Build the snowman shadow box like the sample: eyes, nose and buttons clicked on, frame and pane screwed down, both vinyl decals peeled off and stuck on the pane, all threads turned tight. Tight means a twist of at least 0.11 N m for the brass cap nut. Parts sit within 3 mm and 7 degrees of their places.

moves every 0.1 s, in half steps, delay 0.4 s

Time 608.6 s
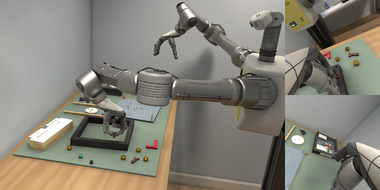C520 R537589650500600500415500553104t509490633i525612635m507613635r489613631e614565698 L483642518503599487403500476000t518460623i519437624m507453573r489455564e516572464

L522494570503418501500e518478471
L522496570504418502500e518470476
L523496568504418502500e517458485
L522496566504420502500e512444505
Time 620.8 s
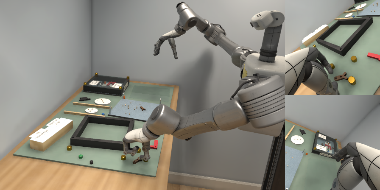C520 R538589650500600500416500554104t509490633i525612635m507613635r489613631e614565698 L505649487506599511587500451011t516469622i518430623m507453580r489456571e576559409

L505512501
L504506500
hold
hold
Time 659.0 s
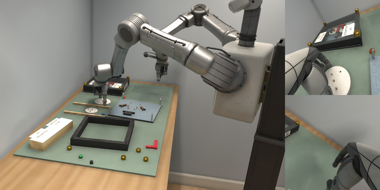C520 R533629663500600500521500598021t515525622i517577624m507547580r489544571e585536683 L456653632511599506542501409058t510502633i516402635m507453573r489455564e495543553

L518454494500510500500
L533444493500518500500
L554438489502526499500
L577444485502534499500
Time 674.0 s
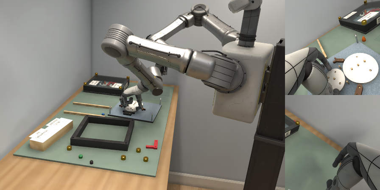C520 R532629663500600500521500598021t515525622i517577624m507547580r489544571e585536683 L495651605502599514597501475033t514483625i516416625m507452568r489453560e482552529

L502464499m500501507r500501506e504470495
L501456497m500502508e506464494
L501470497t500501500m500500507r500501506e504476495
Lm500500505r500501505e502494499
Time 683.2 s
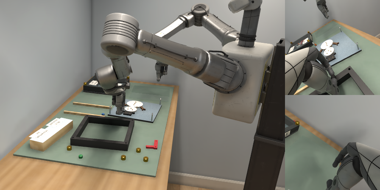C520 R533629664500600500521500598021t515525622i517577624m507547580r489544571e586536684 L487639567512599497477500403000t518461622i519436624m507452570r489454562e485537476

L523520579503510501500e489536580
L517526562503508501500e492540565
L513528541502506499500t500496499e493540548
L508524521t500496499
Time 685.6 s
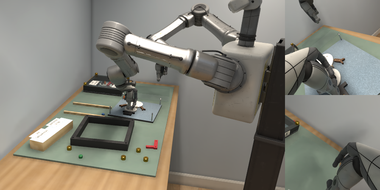C520 R533629664500600500521500598021t515525622i517577624m507547580r489544571e586536684 L497650601511599495460500408000t518461623i519436624m507452570r489454562e479547511

L503506498t499496499
L502506499t499496499
Lt499495498
Lt499495498
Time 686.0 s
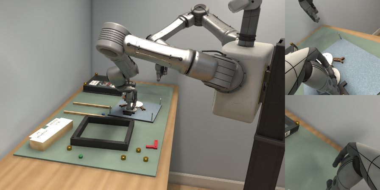C520 R533629664500600500521500598021t515525622i517577624m507547580r489544571e586536684 L497651601511599495460500408000t518461622i519436624m507452570r489454562e479548511

Lt499495498
Lt499495499
Lt499495499
L502496496t499495499
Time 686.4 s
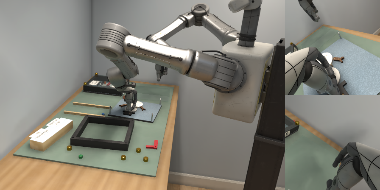C520 R533629664500600500521500598021t515525622i517577624m507547580r489544571e586536684 L496651601511599495460500408000t518461622i519437623m507452570r489454562e479549512

L502492496t499495499
L502490499t499495498
L502488499t499495498
Lt499495498
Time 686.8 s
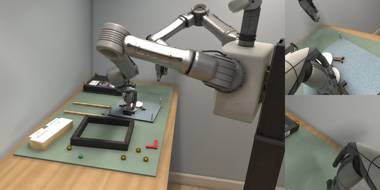C520 R533629664500600500521500598021t515525622i517577624m507547580r489544571e586536684 L497651601511599495460500408001t518461622i519437623m507452570r489454562e479549511

L502494499t499495499
L502496499t499495499
Lt499495499
Lt499495498
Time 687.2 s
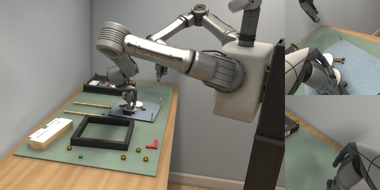C520 R533629664500600500521500598021t515525622i517577624m507547580r489544571e586536684 L497649601511599495460500408000t518461622i519436623m507452570r489454562e479548511

Lt499495498
Lt499495498
L503502498t499495499
L503504498t499495499
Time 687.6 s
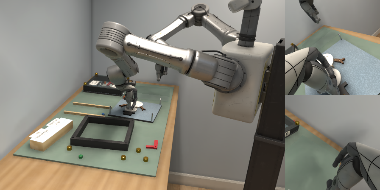C520 R533629664500600500521500598021t515525622i517577624m507547580r489544571e586536684 L496649601511599495460500408000t518461623i519436624m507452570r489454562e479548511

L502504499t499495499
L501504497t499495498
L501504497t499495498
L500504500t499495498
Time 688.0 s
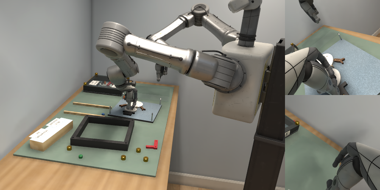C520 R533629664500600500521500598021t515525622i517577624m507547580r489544571e586536684 L497650601511599495460500408000t518461623i519436624m507452570r489454562e479548511

L502502499t499495498
L502500496t499495498
L504500495t499496499
L503500498t499496499
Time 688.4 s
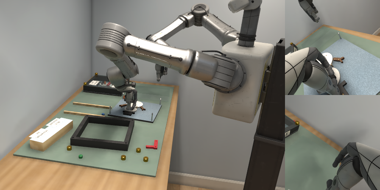C520 R533629664500600500521500598021t515525622i517577624m507547580r489544571e586536684 L496651601511599495460500408000t518461623i519436624m507452570r489454562e479549511

L503500501t499496499
Lt499495498
L502502499t499495498
L501504497t499495498
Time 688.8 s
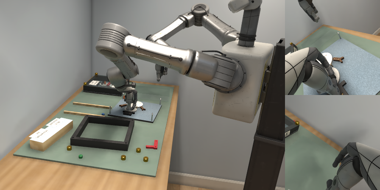C520 R533629664500600500521500598021t515525622i517577624m507547580r489544571e586536684 L497651601511599495460500408000t518461623i519437623m507452570r489454562e479549511

Lt499496499
Lt499496499
Lt499496499
Lt499495499
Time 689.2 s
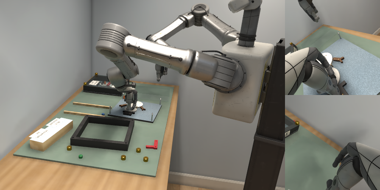C520 R533629664500600500521500598021t515525622i517577624m507547580r489544571e586536684 L497651601511599495460500408000t518461622i519437623m507452570r489454562e479549511

L502498499t499495499
Lt499495499
Lt499495498
Lt499495498
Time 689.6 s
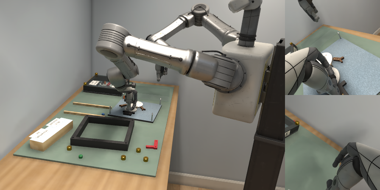C520 R533629664500600500521500598021t515525622i517577624m507547580r489544571e586536684 L497651601511599495460500408000t518461622i519437623m507452570r489454562e479549511

Lt499495498
Lt499495499
Lt499495499
Lt499495499
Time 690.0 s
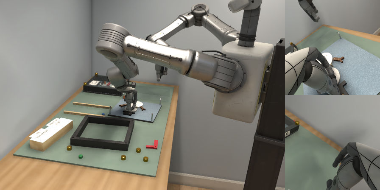C520 R533629664500600500521500598021t515525622i517577624m507547580r489544571e586536684 L497651601511599495460500408000t518461622i519437623m507452570r489454562e479549511

Lt499495498
Lt499498499i500502499
L502502499t500501500i500500501
Li500499500
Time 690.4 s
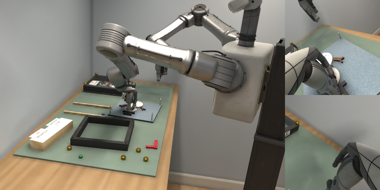C520 R533629664500600500521500598021t515525622i517577624m507547580r489544571e586536684 L497651601511599495460500408000t518461622i519437623m507452570r489454562e479549511

hold
Lt500501500i500499499
Lt500502500i500498500
Lt500502500i500498500
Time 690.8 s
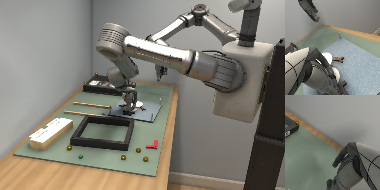C520 R533629664500600500521500598021t515525622i517577624m507547580r489544571e586536684 L497651601511599495460500408002t517463622i519436624m507452570r489454562e479549511

hold
Lt500501500m500501505r500501505
Lt500501500m500500506r500501506
L501492497m500500507r500501506
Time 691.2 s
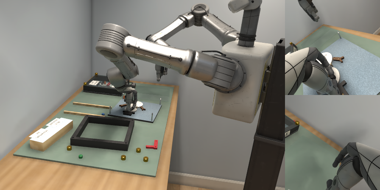C520 R533629664500600500521500598021t515525622i517577624m507547580r489544571e586536684 L497652601511599495460500408005t517464622i519434623m507452570r489454562e479549511

L502486496i499500500m500500505r500501505
L503484498m500500504
L502484499
L502490499m500500502r500500501
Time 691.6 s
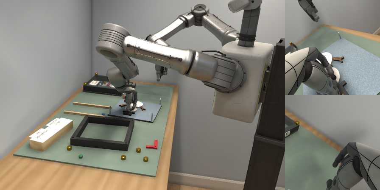C520 R533629664500600500521500598021t515525622i517577624m507547580r489544571e586536684 L496651601511599495460500408006t517465622i519433623m507453576r489456567e479549511

hold
Lr500500501
hold
Lt500499500
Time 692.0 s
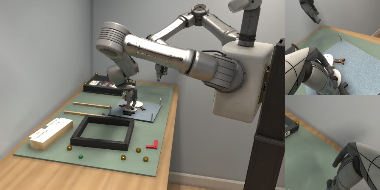C520 R533629664500600500521500598021t515525622i517577624m507547580r489544571e586536684 L496648601511599495460500408006t517465622i518433623m507453579r489456571e479547510

Lt501496500i501503500
L504498500t501495500i501504500
Lt501495500i501505500
Lt501495500i500505500
L502502499t501495500i500504500
L502506499t501495500i500505500
L502512499t501496500i501505500
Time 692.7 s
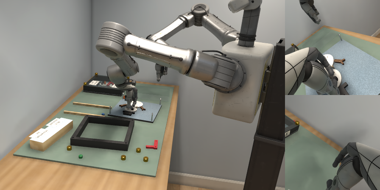C520 R533629664500600500521500598021t515525622i517577624m507547580r489544571e586536684 L497648601511599495460500408001t518462623i519436624m507453580r489456571e479547510

L501516497t501494498i501505498r500500499
L502522496t501494498m500500498r500500498
L501528497t501494498
L501528497m500500497r500500498
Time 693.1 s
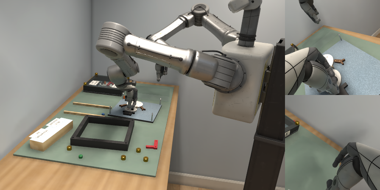C520 R533629664500600500521500598021t515525622i517577624m507547580r489544571e586536684 L497649602511599495460500408000t518457623i519440624m507453580r489456571e479548511

hold
hold
L501514495t500495500i500503500
L501500495t500498500i500501500
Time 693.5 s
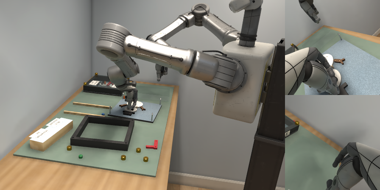C520 R533629663500600500521500598021t515525622i517577624m507547580r489544571e585536684 L497650602511599496460500408000t518459621i520440622m507453578r489456570e478549511

L502480496t500501500i500500499m500500501e502488496
L499462494i500499499e503480489
L484456484501498502500t499505500i499495500r500500501e501486474
L466464474502498503500t499508501i499492502m500500502r500500502e498496457
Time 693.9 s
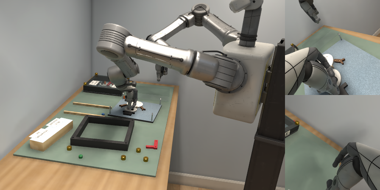C520 R533629664500600500521500598021t515525622i517577624m507547580r489544571e585536684 L497649602511599495460500408000t518458622i519440623m507453577r489456569e479549511

L445474461502496503500t498510501i498490502e497506446
L426482448501496506500i499493501
L414486439502494508500r500500501
L404488435503492510500e500520433
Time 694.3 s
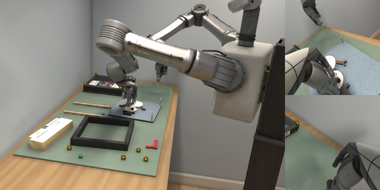C520 R533629664500600500521500598021t515525622i517577624m507547580r489544571e586536684 L494643600510599496461500408000t518461621i519438622m507453578r489456569e479545505

L402492432503492510500e502520441
L402494432504492511500e504520447
L402498432503492512500e505520453
L401498433503490512500e505520460
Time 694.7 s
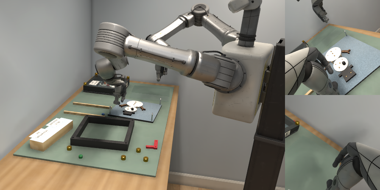C520 R533629664500600500521500598021t515525622i517577624m507547580r489544571e586536684 L477639588505600498465500406012t516469622i518429623m507453580r489456571e479547489

L402500435503490512500e504522467
L403502434504492514500e503526473
L403504434503492512500e502526480
L403506434503490512500e498528489
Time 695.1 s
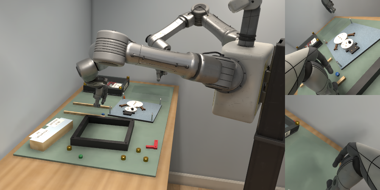C520 R533629664500600500521500598021t515525622i517577624m507547580r489544571e586536684 L454638573497600501470500404012t516469622i518429623m507453580r489456571e481551477

L403508434503490512500e497532495
L405512437501492513500e495538503
L413514442500494512500e492538514
L423516448501494509500e490538522
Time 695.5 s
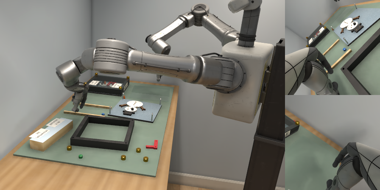C520 R533629664500600500521500598021t515525622i517577624m507547580r489544571e586536684 L431639559488599503477501403012t516469622i518429623m507453580r489456571e481556472

L438520457501496506500
L451522468501496506500
L467524480
L483524487499498505500
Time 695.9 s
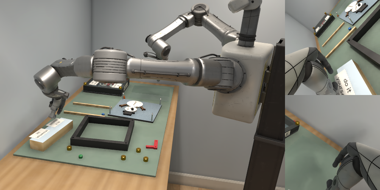C520 R532629664500600500521500598021t515525622i517577624m507547580r489544571e586536684 L410642545480598504483500402012t516469622i518429623m507453580r489456571e480564473

L494514494
hold
hold
hold
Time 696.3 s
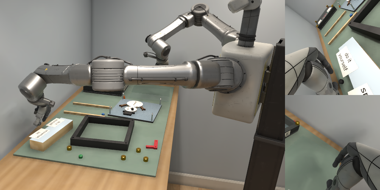C520 R532629664500600500521500598021t515525622i517577624m507547580r489544571e586536684 L400648538477597504485501401012t516469622i518429623m507453580r489456571e479571476

hold
hold
L504496502
hold
hold
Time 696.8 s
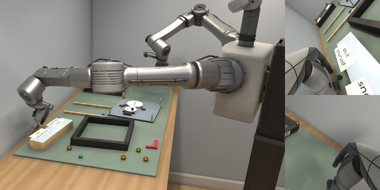C520 R533629664500600500521500598021t515525622i517577624m507547580r489544571e586536684 L399649538476597504485500401012t516469622i518429623m507453580r489456571e479571476

hold
L506514506
L505530509
L504530507
L504522502
L503510501
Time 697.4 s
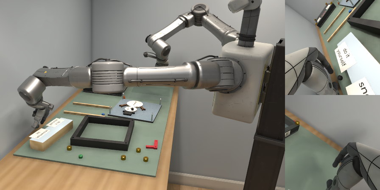C520 R533629664500600500521500598021t515525622i517577624m507547580r489544571e586536684 L399649538476597504485500401012t516469622i518429623m507453580r489456571e479572476

L503504501500500500500
hold
Li500499501
hold
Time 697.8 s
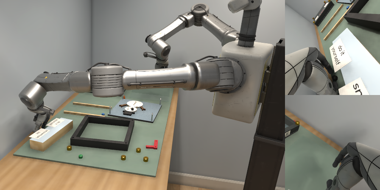C520 R532629664500600500521500598021t515525622i517577624m507547580r489544571e586536684 L400656539476597504485500401012t516469622i518429623m507453580r489456571e479575478

hold
Lt501496500i500502501
Lt501495500i500504501
Lt501495500
L503504498t501495500i501505500
Lt501495500i501505500
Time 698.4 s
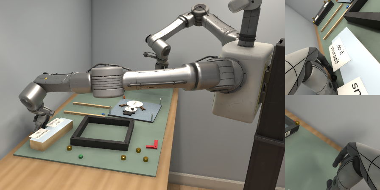C520 R533629664500600500521500598021t515525622i517577624m507547580r489544571e586536684 L400656539476597504485500401012t516470622i518430623m507453580r489456571e479576478

L502502496t501495500i501505500
Lt501495500i500505500
Lt500498499i500502499
Lt500496498i500504498m500500498r500500497
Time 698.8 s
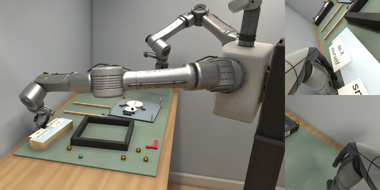C520 R533629664500600500521500598021t515525622i517577624m507547580r489544571e586536684 L400656540476597504485500401004t517463622i518433624m507453580r489456571e479576478

Lt500496498i501504498m500500496
Lt500495498i501505498r500500497
Lt500495499m500500497r500500497
Lt500495499m500500497r500500497
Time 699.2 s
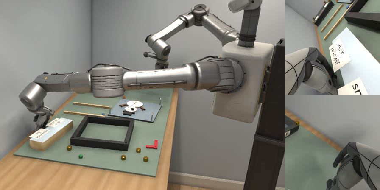C520 R533629664500600500521500598021t515525622i517577624m507547580r489544571e586536684 L400656539476597504485500401000t518461623i518435624m507453580r489456571e479576478

Lt500495499m500500497r500500497
Lt500495499m500500497r500499497
L504498500t500496499m500500497r500499497
L504492500
